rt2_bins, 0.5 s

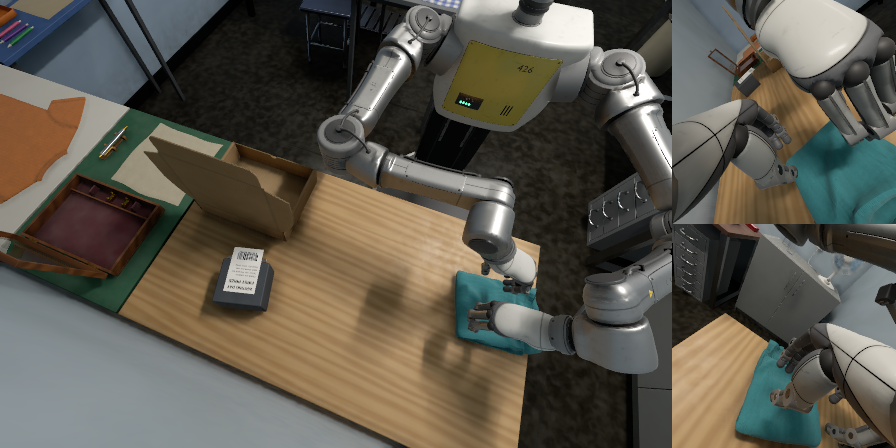R 584 122 108, 0 3 -100, 4 100 3, 34, tips 14 25 134, 25 76 135, 7 76 136, -11 76 131. L 699 117 106, 0 -2 -100, 5 100 -2, 34, tips 14 -25 134, 25 -76 136, 6 -76 135, -12 -76 131. Base. Camera 902 -184 812, -41 -13 -90, -33 95 1

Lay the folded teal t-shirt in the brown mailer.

0 127 105 128 128 128 128 159 128 127 128 128 129 128 128 130 128 128 130 128 127 105 128 128 128 128 160 128 130 128 128 126 128 128 127 128 128 126 128 128 128 128
